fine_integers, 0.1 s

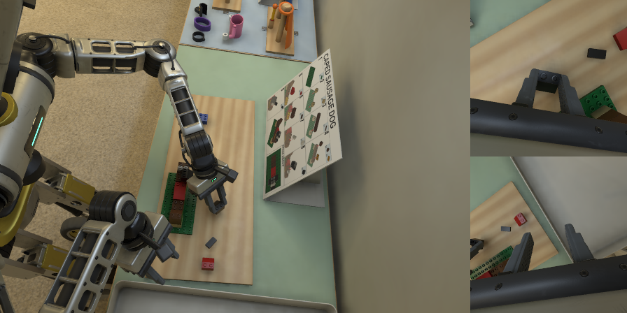R 388 -236 202, 38 -18 -91, -43 -90 0, 48. L 506 -13 47, 29 -33 -90, -74 -67 0, 30. Base. Camera 445 -465 947, 10 56 -82, 99 -3 11
38750,-23621,20160,29051,-6520,6453,4826,50587,-1318,4750,26441,-11695,6098,3047,0,0,0

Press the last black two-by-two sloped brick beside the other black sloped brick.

38734,-23624,20170,29050,-6520,6457,4826,50227,-1114,8264,27082,-10584,6225,2049,1,0,0
